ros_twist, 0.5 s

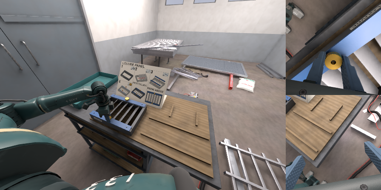R 348 -391 289, 53 48 -70, 64 -77 -5, 110. L 395 341 81, 0 0 -100, 86 52 0, 29. Base. Camera 111 28 538, 75 26 -61, 32 -95 0

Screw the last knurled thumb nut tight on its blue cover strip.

right_twist: {linear: {x: 0.000, y: 0.000, z: 0.000}, angular: {x: 0.00, y: 0.00, z: 0.00}}
right_gripper: {position: 0.110}
left_twist: {linear: {x: 0.001, y: 0.000, z: 0.000}, angular: {x: 0.00, y: 0.00, z: -1.97}}
left_gripper: {position: 0.023}
cmd_vel: {linear: {x: 0.000, y: 0.000}, angular: {z: 0.000}}
